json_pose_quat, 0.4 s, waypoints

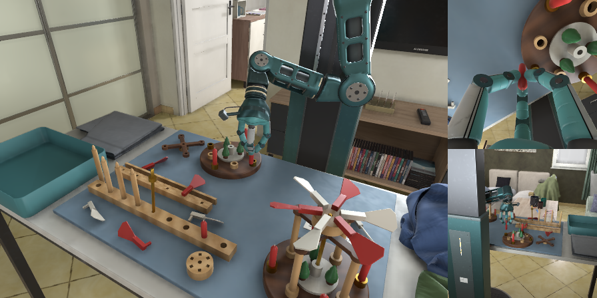R 199 -129 113, 3 2 -100, -95 -30 -3, 8, tips 0 -12 152, 11 6 152, -11 6 152. Base. Camera 892 179 566, -74 -43 -52, -51 86 1
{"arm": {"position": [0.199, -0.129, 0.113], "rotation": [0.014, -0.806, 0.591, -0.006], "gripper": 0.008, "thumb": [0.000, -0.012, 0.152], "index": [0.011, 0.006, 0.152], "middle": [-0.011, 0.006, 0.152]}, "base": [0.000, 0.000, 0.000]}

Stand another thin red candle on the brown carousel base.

{"arm": {"position": [0.165, -0.138, 0.107], "rotation": [0.002, -0.732, 0.681, 0.002], "gripper": 0.000, "thumb": [0.000, 0.001, 0.144], "index": [-0.008, -0.004, 0.139], "middle": [0.008, -0.005, 0.140]}}
